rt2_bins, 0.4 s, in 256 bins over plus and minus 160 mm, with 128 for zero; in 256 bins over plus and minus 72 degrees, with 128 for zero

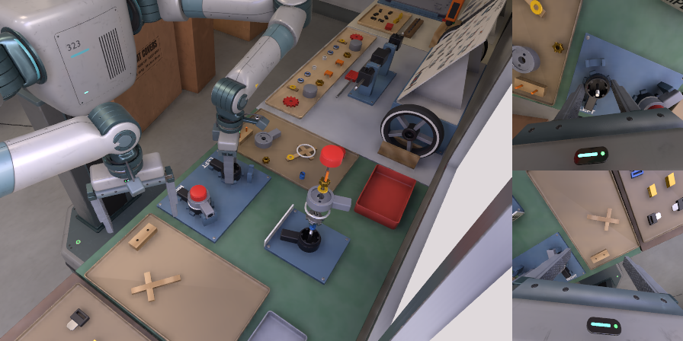R 488 -239 948, 0 0 -100, -60 -80 0, 128. L 499 71 836, 0 0 -100, 49 -87 0, 65. Base. Camera 941 -518 1642, -35 58 -74, 83 55 4

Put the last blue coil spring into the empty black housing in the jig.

0 128 128 128 128 128 128 0 128 128 147 128 128 128 125 128 128 128
